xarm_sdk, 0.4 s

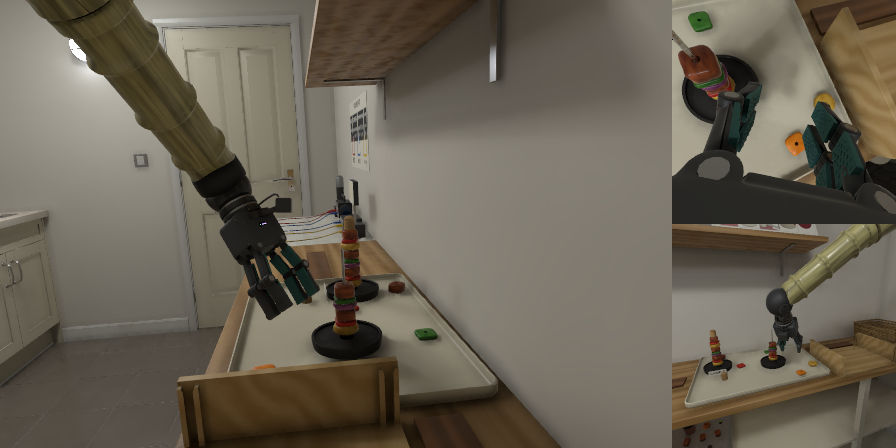R 726 -111 120, 40 -40 -82, -71 -71 0, 60. Camera 656 -751 343, 22 96 -17, 97 -24 -5
arm.set_servo_cartesian([725.9, -111.4, 119.9, 179.9, -34.6, -45.0])
arm.set_gripper_position(452)

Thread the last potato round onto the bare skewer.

arm.set_servo_cartesian([718.6, -147.7, 108.4, 179.8, -40.6, -61.3])
